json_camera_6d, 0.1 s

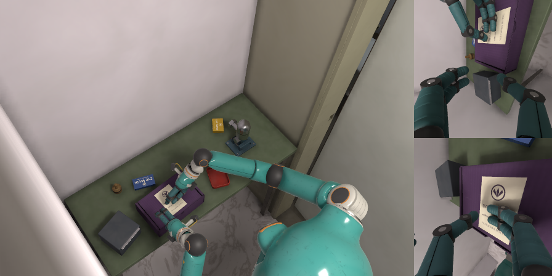R -143 243 1688, -54 73 42, 44 -18 88, 15, tips 0 -17 146, 12 15 147, -12 16 147. L -155 303 1568, -52 -16 84, 40 82 40, 49, tips 0 34 145, 12 -33 146, -12 -33 147. Base. Camera 1660, 3 -53 -85
{"right": {"position": [-0.143, 0.243, 1.688], "rotation": [-0.712, -0.665, 0.226, 0.444, -0.176, 0.879], "gripper": 0.015, "thumb": [0.000, -0.017, 0.146], "index": [0.012, 0.015, 0.147], "middle": [-0.012, 0.016, 0.147]}, "left": {"position": [-0.155, 0.303, 1.568], "rotation": [0.756, -0.545, 0.362, 0.401, 0.824, 0.401], "gripper": 0.049, "thumb": [0.000, 0.034, 0.145], "index": [0.012, -0.033, 0.146], "middle": [-0.012, -0.033, 0.147]}, "base": [0.000, 0.000, 0.000]}

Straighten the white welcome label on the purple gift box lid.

{"right": {"position": [-0.131, 0.259, 1.690], "rotation": [-0.715, -0.658, 0.236, 0.450, -0.175, 0.876], "gripper": 0.027, "thumb": [0.000, -0.016, 0.146], "index": [0.012, 0.015, 0.147], "middle": [-0.012, 0.039, 0.151]}, "left": {"position": [-0.156, 0.303, 1.568], "rotation": [0.755, -0.545, 0.364, 0.402, 0.824, 0.400], "gripper": 0.050, "thumb": [0.000, 0.034, 0.145], "index": [0.012, -0.033, 0.146], "middle": [-0.012, -0.033, 0.147]}, "base": [0.000, 0.000, 0.000]}
